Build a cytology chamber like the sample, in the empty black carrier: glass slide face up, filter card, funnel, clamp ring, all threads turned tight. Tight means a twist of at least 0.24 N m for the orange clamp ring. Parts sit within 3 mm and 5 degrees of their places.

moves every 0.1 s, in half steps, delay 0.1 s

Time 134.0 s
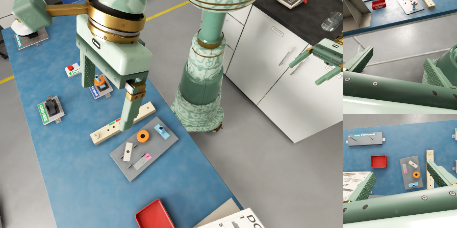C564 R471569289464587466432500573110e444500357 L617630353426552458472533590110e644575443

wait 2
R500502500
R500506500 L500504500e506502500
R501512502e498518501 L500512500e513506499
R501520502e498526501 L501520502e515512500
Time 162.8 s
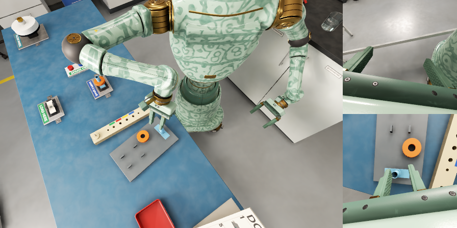C564 R484665318478590462414500551036e427600357 L617730354426552458471533590110e660661437

hold
R500500500
R498500501500498500500
hold
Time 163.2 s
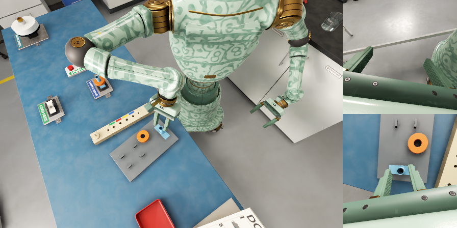C564 R487666317478590462414501551036e430600353 L617730354426552458472533590110e660661437

hold
hold
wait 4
R497514499502500499500
R498530496
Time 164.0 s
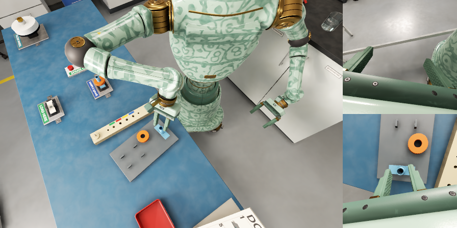C564 R487666317478590462414501551036e430600353 L617730354426552458471533590110e660661437

R498536496502502499500
R499530498
R499522498
R499516498
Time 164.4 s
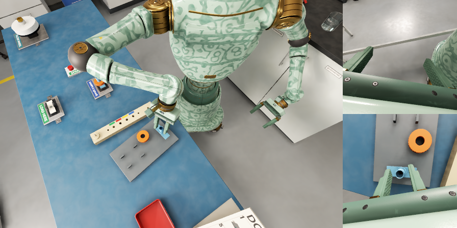C564 R486673316478591464414500551036e431604352 L617730354426552458471533590110e660661437

hold
hold
hold
R501500502500500500478
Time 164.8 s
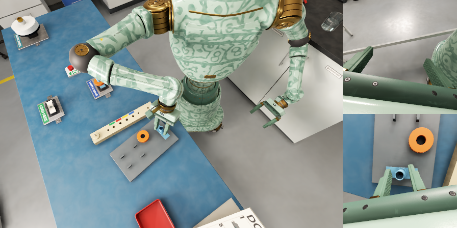C564 R486675316478591464414500551036e431605352 L617730354426552458472533590110e660661437

hold
hold
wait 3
R498476501
R490450502
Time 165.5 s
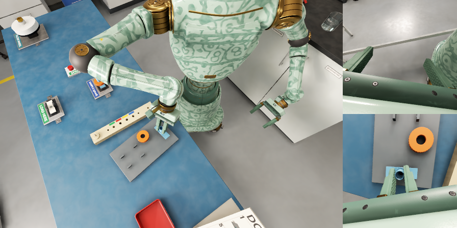C564 R486675316478591464414500551017e431605352 L617730354426552458471533590110e660661437

R464436508500502500500
R434436514
R411446520499502503500
R399460523497504503500
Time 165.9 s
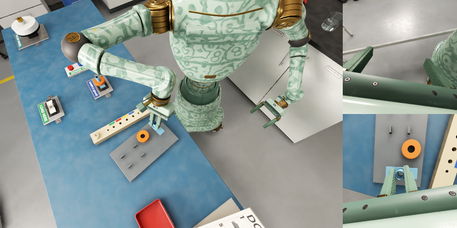C564 R476661318479591463414501552018e420600366 L617730354426552458471533590110e660661437

R395472524496506506500
R392478526496506506500
R389482525496506506500
R389486525494506507500
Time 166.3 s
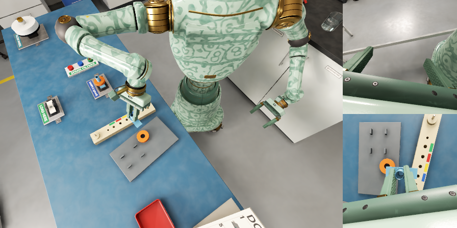C564 R457656323475589462416500554018e411604385 L617730354426552458471533590110e660661437

R387492526495506509500
R387494526497506508500e496550604
R389496525496506506500
R389498525496506506500
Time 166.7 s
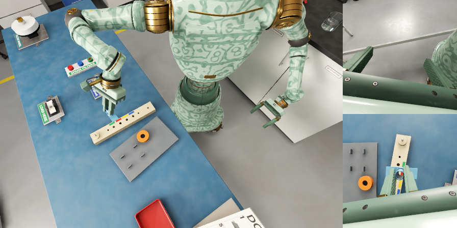C564 R433654329470587460418498558018e408614409 L617730354426552458471533590110e660661437

R387500526495506509500e515536576
R387502526495506509500
R387506526496506506500
R387508526496508506500e516522543
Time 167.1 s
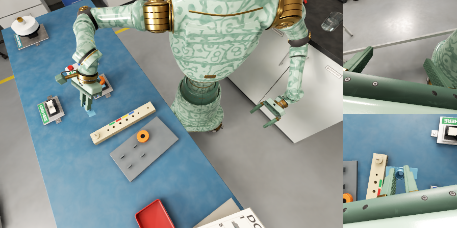C564 R406654335464584458421497561018e412623428 L617730354426552458471533590110e660661437

R389508525496506506500e515522535
R387512526497506508500e513520525
R390516527497506508500e510514518
R392520526496506506500e508514514
